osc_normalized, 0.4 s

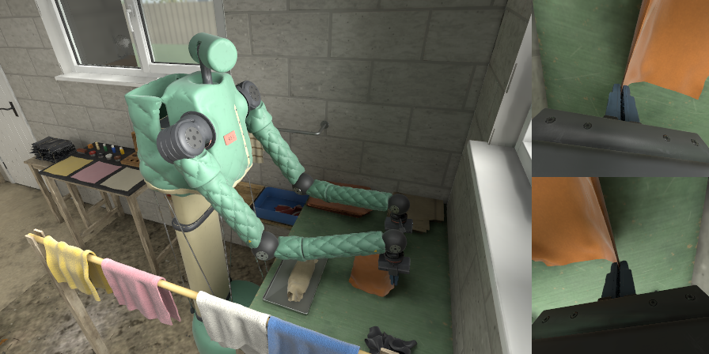R 850 -67 906, 15 0 -99, 99 0 15, 3. L 848 171 906, 15 0 -99, -99 -1 -15, 3. Base. Camera 780 -1052 1974, -36 77 -53, 92 39 -6

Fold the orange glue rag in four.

[0.189, 0.002, -0.062, 0.010, -0.006, 0.000, 0.93, 0.187, 0.005, -0.064, -0.007, -0.012, 0.001, 0.93, 0.000, 0.000, 0.000]
